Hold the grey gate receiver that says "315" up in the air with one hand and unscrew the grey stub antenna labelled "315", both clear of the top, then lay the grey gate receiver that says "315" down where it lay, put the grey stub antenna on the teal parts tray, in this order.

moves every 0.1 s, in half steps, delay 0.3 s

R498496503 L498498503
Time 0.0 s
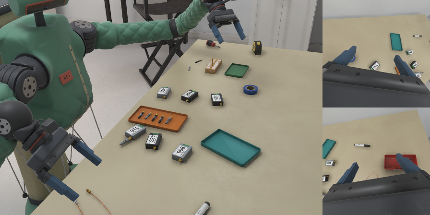C532 R451640396572566479473498404110e324693404 L565627572534567434417488445110e512658709

hold
R499496502
Re500494500 L499498502e502500497
Le500500496
R498498503
Re497496505 Le498496499
Re497494505 Le497492501
Re496490507 Le496490502
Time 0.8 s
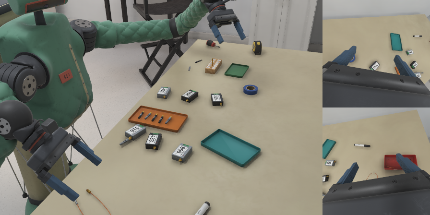C532 R451639395572566479473498404110e324693404 L565627572534567434417488445110e511658709

Re497492510 Le496490502
Re497492510 Le496490502
Re496490511 Le496488502
Re496490511 Le493488503
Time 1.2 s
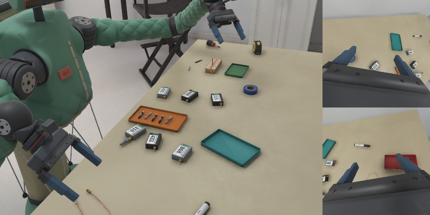C532 R451640395572566479473498404110e324693406 L565627572534566434417488445110e510656710

Re494488513 Le493484503
Re493488515 L498500503e493484503
Re492486516 Le492482505
Re491486518 Le493482503
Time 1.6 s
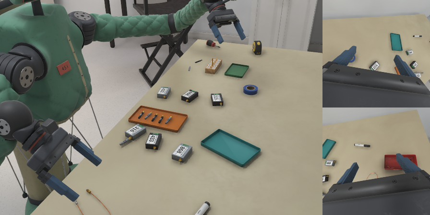C532 R451640395572566479473498404110e323692409 L565627572534566434417488445110e509652711

Re491484518 Le493480503
Re491482518 Le492478505
Re491484518 Le493478503
Re490482520 Le492480502
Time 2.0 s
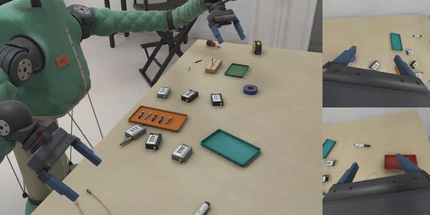C532 R451640395572566479473498404110e321690413 L565627572534567434417488445110e507648713

Re492482521 Le492478502
Re492480521 Le491476504
Re490478520 Le492476502
Re490478520 Le492478502
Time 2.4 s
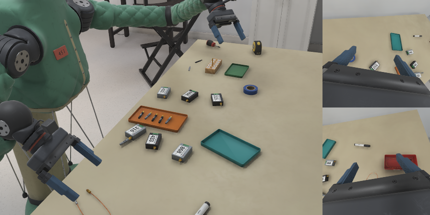C532 R451640395572566479473498404110e318687418 L565627572534566434417488445110e505643715

Re492478521 Le493476500
Re492476521 Le492476502
Re490476520 Le493476500
Re493476519 Le493476500
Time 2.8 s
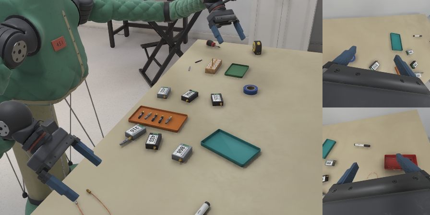C532 R451640395572566479473498404110e316683423 L565627572534567434417488445110e502637717

Re493476519 Le493476500
Re492474521 Le493476500
Re492474521 Le493476500
Re493474519 Le494476499
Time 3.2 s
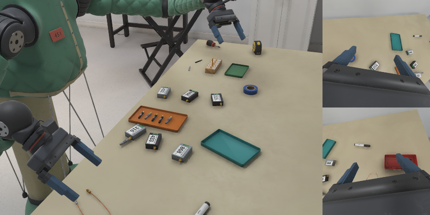C532 R451640396572566479473499404110e313679428 L565627572534566434417488445110e500631718

Re493474519 Le494476499
Re495474520 L499496502e494476499
Re495472520 Le494474499
Re496472519 Le494474499
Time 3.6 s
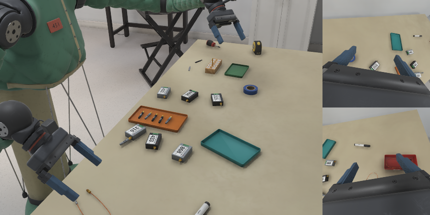C532 R451640395572566479473498404110e311674434 L565627572534567434417488445110e498625719

Re496472519 Le494476499
Re496470519 Le495476497
Re496470519 Le495476497
Re497472517 Le495476497
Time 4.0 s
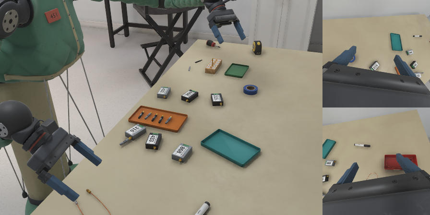C532 R451640395572566479473498404110e309669439 L566627572534566434417488445110e496619720

Re499474513 Le495480497
Re501478510 Le496484495
Re501482510 L499496502e499486495
Re502482508 Le499486495
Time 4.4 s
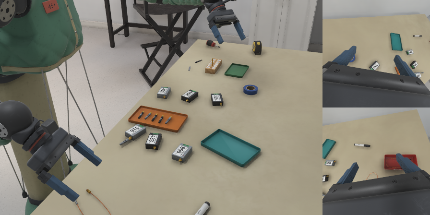C532 R451640395572566479473498404110e307663444 L565627572534567434417488445110e494613721

R497494501e501484505 Le499488495
R497494501e502484504 Le499490495
Re503488502
hold
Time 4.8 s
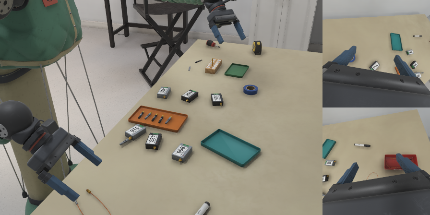C532 R451640396572566479473498404110e306659447 L566627572534567434417488445110e493609721

Re505492499 Le500496496
hold
R499494502 L498494503
hold
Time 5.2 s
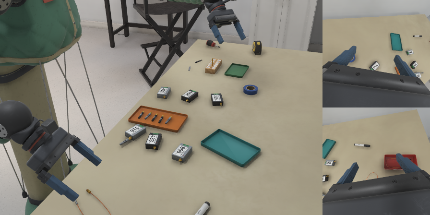C532 R451640396572566479473498404110e305656449 L566627572534566434417488445110e492607721

hold
hold
hold
L498496499
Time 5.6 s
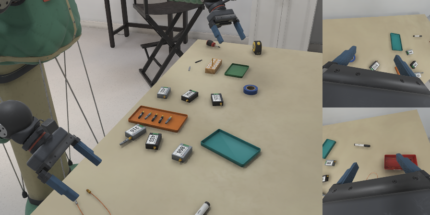C532 R451639395572566479473498404110e305655449 L566627572534566434417488445110e492606721

L500494496497498498500
L504492493496498495500
L506488490494496494500e506502490
L509484485491496492500e507500488
L511480478488494488500e508504486
L511476474487494487500e510510483
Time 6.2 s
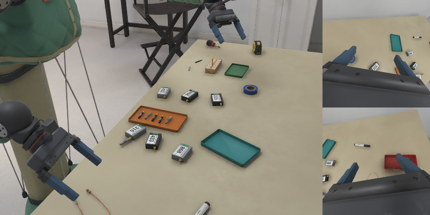C532 R451639396572566479473498404110e305655449 L566626571536565433418488445110e492607721

L510470468485494486500e511510481
L510464464480496486500e512510479
L508460460477498484500e511508481
L502456457476498481500e513510478
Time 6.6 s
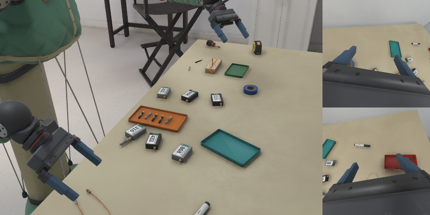C532 R451640396572566479473498404110e305655449 L569623566543557430419490442110e493607719

L496450453475500480500e513512475
L487446448472504481500e514512473
L477442444470508480500e515510472
L468440441470512480500e516512470
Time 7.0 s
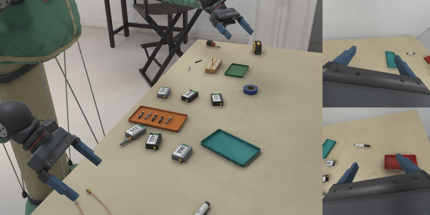C532 R451639395572566479473498404110e305655449 L570615558550541424419490442110e495609716

L455440438470518480500e518510471
L443442440470524480500e516512470
L427444440470528480500e517510468
L416450442474532482500e517510468
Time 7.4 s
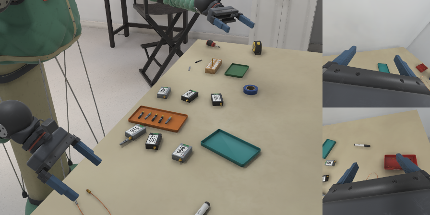C532 R451639395572566479473498404110e305655449 L566604546550517415415491448110e497611711

L402456441478538482500e517510464
L393466445483542482500e517512464
L383478450487546483500e517510464
L377494456493548484500e517510464
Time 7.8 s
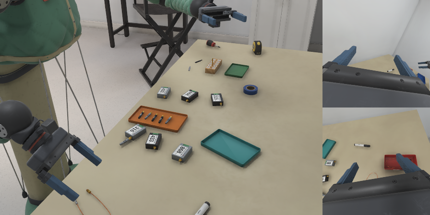C532 R451639395572566479473498404110e305655449 L552593532533493406406494467110e500613705

L376506462500548484500e515508463
L373522470508550484500e517508461
L374534476512550484500e517508461
L381548484519546484500e517508461
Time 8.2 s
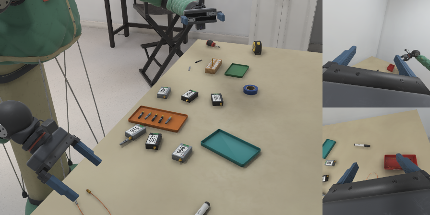C532 R451640395572566479473498404110e305655449 L528589521500481402400504499110e504615698

L390558490525544482500e517506461
L399570497529540483500e514506462
L412574503534536483500e514506462
L422582509537532480500e514506462
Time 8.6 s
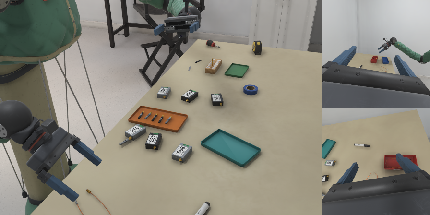C532 R451639395572566479473498404110e305655449 L502596516465491407407514534110e506616691

L439584512539526477500e514504462
L451582515539520477500e513502463
L466578517539514477500e513502466
L476578521541512475500e512504465
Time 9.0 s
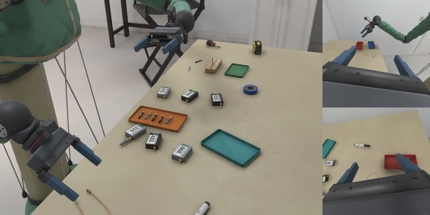C532 R451640395572566479473498404110e305655449 L483612515442518420421514560110e509617684

L486572520538508476500e511502467
L495564520538502476500e510500468
L502556520533500476500e510500471
L508550519530498478500e509500473
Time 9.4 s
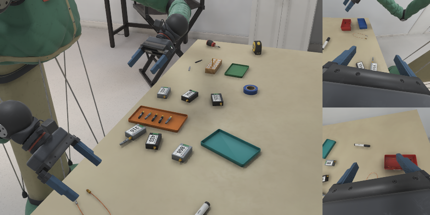C532 R451640395572566479473498404110e305655449 L475630518440549437431508572110e511618678

L510544518527496479500e508500475
L514534515524494479500e507500476
L513528513520494482500e506502478
L512524512516494484500e505502480
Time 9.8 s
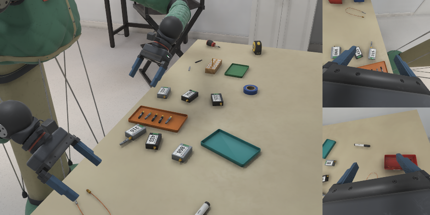C532 R451640395572566479473498404110e305655449 L476643522449572452432501573110e512618673

L512518512513494487500e503502483
L510512511512496488500e504500486
L508508507508496491500
L504504505
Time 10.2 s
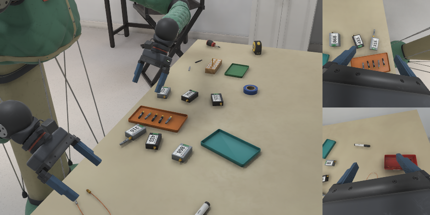C532 R451640395572566479473498404110e305655449 L479650524461584462429500570110e513618670

L501500503501498498500
hold
L499496502
hold
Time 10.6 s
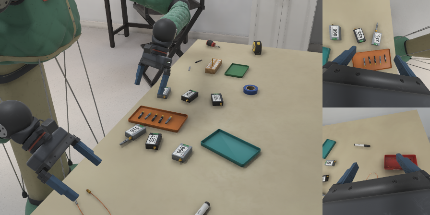C532 R451639395572566479473498404110e305655449 L481652525468588466427500568110e514618669

hold
hold
L498496503
L497494505
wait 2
R499498506500500500460 L498498503500500500464
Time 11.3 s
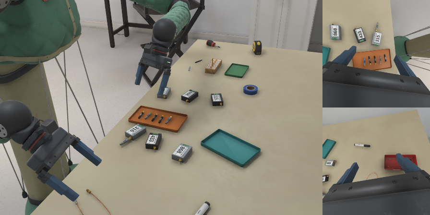C532 R451639395572566479473498404110e305655449 L481652525468588466427500568110e514618669

R500500519507498500460 L497502501
R503502537514496499460 L496506500
R506504560523492497460 L495510497
R506506576530490497460 L493512496
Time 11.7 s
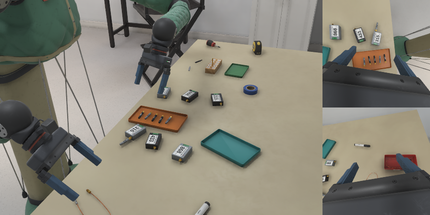C532 R451640396572566479473498404110e305655449 L481652526468588466427500568110e514618669

R507506586534488497464 L491516495
R509506590536486498500 L490520494
R509506590536486498500 L490524494
R507506589537488497500 L488526493
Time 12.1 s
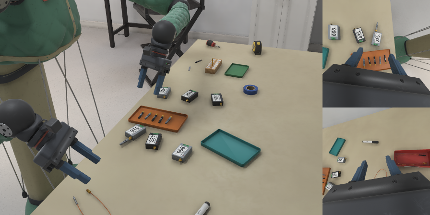C532 R453641407574567493478514404044e305657452 L480654525468588466427500568074e513619668

R506506590537488497500 L489530491
R507506589534488497500e520528528 L487530490
R507506589536486498500e522530530 L487532490
R507504589537486497500 L486532489
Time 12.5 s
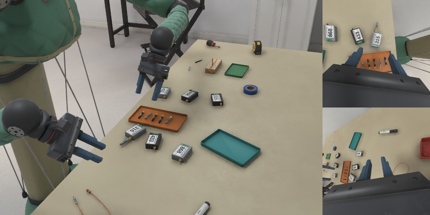C532 R455643425575564517487539409028e307661456 L478660523468588466427500568074e512622666

R507504589537486497500 L487530490501502498500
R507504589537488497500 L489526491
R507502586536488498500 L491522492
R505502585534488497500e523530544 L490520494
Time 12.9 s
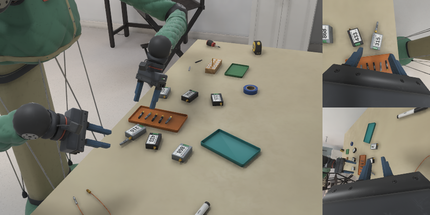C532 R457645443573555539496562421028e310666463 L476667520468588466427500568074e510626664

R504502582534488497500e522530548 L491516495
R506502579533488496500e521528547 L493514496
R504500563527490498500e518520536 L495510497
R501500545519494500500 L496506500
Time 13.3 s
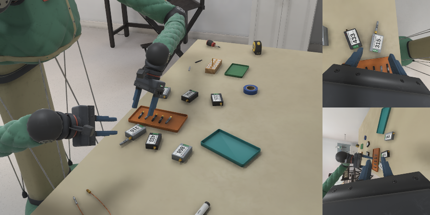C532 R459646461570541559503580440028e312672472 L474672518468589467427500569074e509629661

R499498525510496499500
L499498502
hold
hold
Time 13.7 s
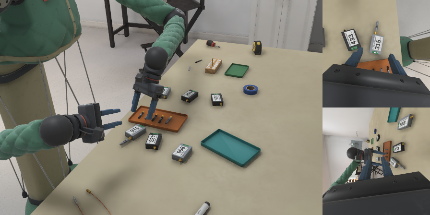C532 R460647474566527570508590458028e315676481 L473675517468589467427500569074e508631660

hold
hold
R498494503
R497494505
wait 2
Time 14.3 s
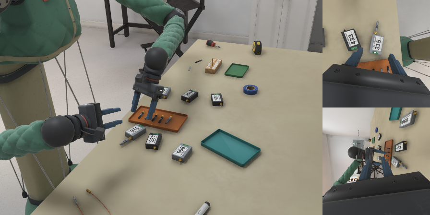C532 R460647475566526571509591459028e315676482 L473675517468589467427500569074e508631660

hold
R499498502520508521500 L493510496
R499498502538516542500 L487524490
R499498502546518551500e503498488 L480540483
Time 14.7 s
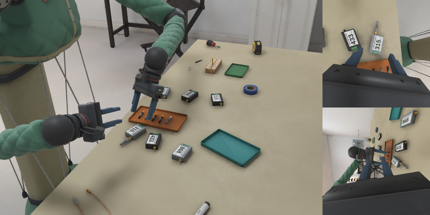C532 R460647475566526571509591459028e315676482 L473675517468589467427500569074e508631660

R499496502548518552500 L477548479500498500500
R499496502548518552500 L478548482
R498496503546520551500e503494488 L484536488
R498496503547520554500 L487526490
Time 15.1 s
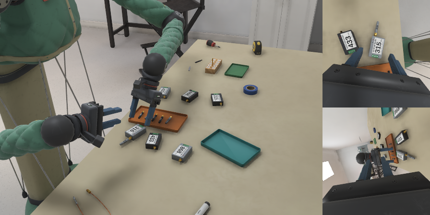C532 R460647475566526571479597485028e314676481 L470682514468589467427500569074e507633657

R500496504543518549500 L490518494497500501500
R499498502528510531500 L492510498
R498498503512504512500 L497502501
hold
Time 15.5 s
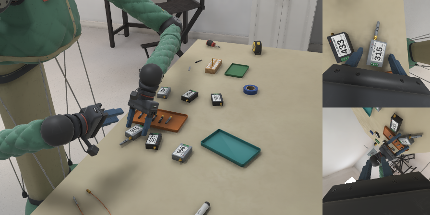C532 R460647475566526570445580522028e312674478 L467690511468589467427500568074e504638654

L499496502500500500460
L499498502500500500460
L499498502500500500460
L499498502500500500460
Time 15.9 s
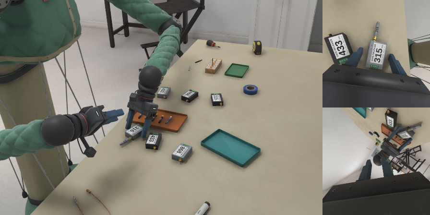C532 R460647475566526571438573531028e312674477 L466691511468588466427500568074e503639654

L499496502500500500460
L499496502500500500490
L498496503498500499490
L498498503498500499490
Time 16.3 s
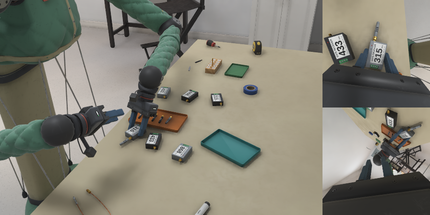C532 R460647475566526571439573531028e312674477 L466691510468588466427500568044e503639654

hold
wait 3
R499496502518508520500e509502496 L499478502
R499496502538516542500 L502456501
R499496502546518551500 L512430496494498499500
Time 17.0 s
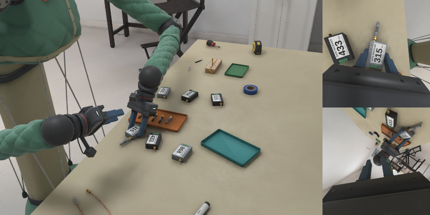C532 R460647475566526571439573531028e312674477 L466691511468588466427500568044e503639654

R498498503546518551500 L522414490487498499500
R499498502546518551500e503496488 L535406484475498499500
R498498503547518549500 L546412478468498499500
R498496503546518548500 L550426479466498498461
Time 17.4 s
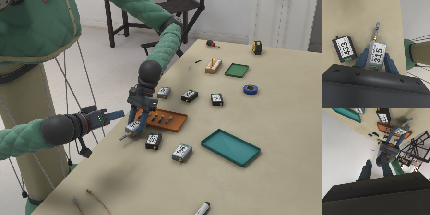C532 R460647475566526571428548550028e311673476 L467683510469588464426501568045e505637654

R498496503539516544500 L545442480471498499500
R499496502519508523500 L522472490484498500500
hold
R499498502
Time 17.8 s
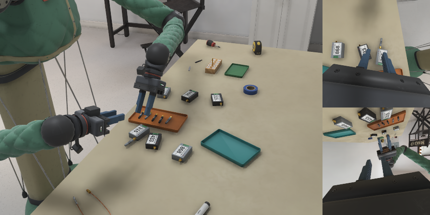C532 R460647475566526571427499568028e310671474 L476665506470579447425516565034e507633659

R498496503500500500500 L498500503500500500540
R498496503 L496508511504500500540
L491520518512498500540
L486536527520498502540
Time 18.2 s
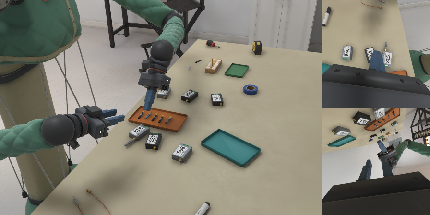C532 R460647475566526571430486570028e309670472 L479662504471575441425520563000e506633661

L483548532524498503520
L481552535527498502500
L481548535527498502500
L485536528521498501500
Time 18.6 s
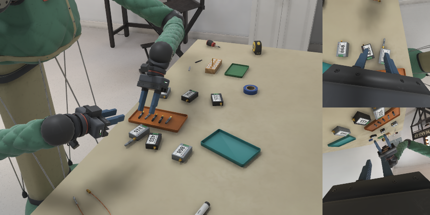C532 R460646475566526571430486570028e309670472 L478665506471578445424516563045e506633661

L490524520513498501500
L496510511
L497502505503500499500
hold
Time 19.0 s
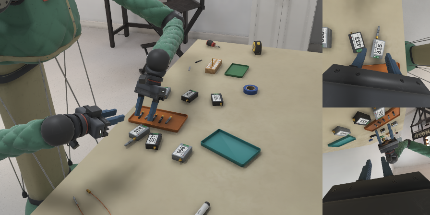C532 R460647475566526571430486570028e309670472 L475676513470587460423503564054e506633660

hold
L495510497
L491522492
L487532487
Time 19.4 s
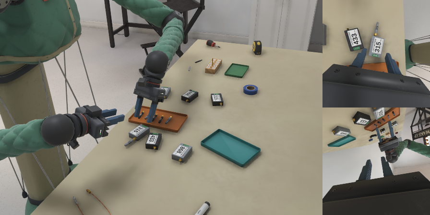C532 R460646475566526571430486570028e309670472 L474678515470588464423500564054e506633659

L486532485
L487530487
L491524492
L491520495
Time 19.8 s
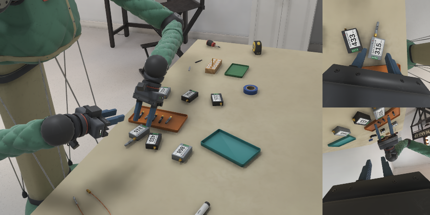C532 R460647475566526571430486570028e309670472 L473683513470588464423500564054e505635657

L491516495
L495510497
hold
hold
